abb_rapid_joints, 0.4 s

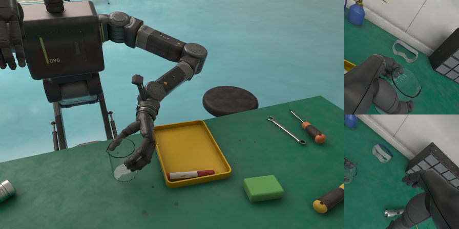R joints 133 23 -80 85 -94 98 -119, 524 -66 363, 0 0 -100, 100 0 0, 96, tips 15 -12 123, 21 106 124, 4 106 125, -13 107 122, -28 104 102. L joints 76 51 -76 105 20 -28 135, 632 106 100, 36 -86 -36, -92 -38 0, 62, tips 14 -9 124, 21 -85 125, 4 -86 125, -12 -87 122, -28 -82 109. Torso joints 182. Camera 1157 54 588, -77 28 -57, 34 94 1
T_ROB_R: MoveAbsJ [133.2,23.2,-80.2,84.6,-93.7,98.3,-119.2], vmax, fine, tool0;
T_ROB_R: g_MoveTo 96.0;
T_ROB_R: Set_thumb [14.9,-12.0,123.1];
T_ROB_R: Set_index [21.1,105.6,124.2];
T_ROB_R: Set_middle [3.9,106.3,125.3];
T_ROB_R: Set_ring [-12.6,106.7,121.6];
T_ROB_R: Set_little [-28.2,104.3,102.2];
T_ROB_L: MoveAbsJ [76.0,51.1,-76.4,104.9,20.0,-28.1,135.4], vmax, fine, tool0;
T_ROB_L: g_MoveTo 61.6;
T_ROB_L: Set_thumb [14.5,-9.2,123.9];
T_ROB_L: Set_index [20.5,-85.4,125.2];
T_ROB_L: Set_middle [3.9,-86.2,125.1];
T_ROB_L: Set_ring [-12.3,-87.4,121.8];
T_ROB_L: Set_little [-27.7,-82.4,109.4];
Set_torso [181.9];

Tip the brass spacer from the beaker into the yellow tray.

T_ROB_R: MoveAbsJ [133.3,23.2,-80.2,84.5,-93.7,98.3,-119.2], vmax, fine, tool0;
T_ROB_L: MoveAbsJ [96.3,56.6,-91.0,106.3,44.5,-35.2,117.0], vmax, fine, tool0;
T_ROB_L: g_MoveTo 47.0;
T_ROB_L: Set_thumb [14.5,-31.0,121.1];
T_ROB_L: Set_index [20.2,-74.3,124.5];
T_ROB_L: Set_middle [4.1,-77.8,124.0];
T_ROB_L: Set_ring [-12.6,-83.8,121.7];
T_ROB_L: Set_little [-27.6,-82.2,109.4];
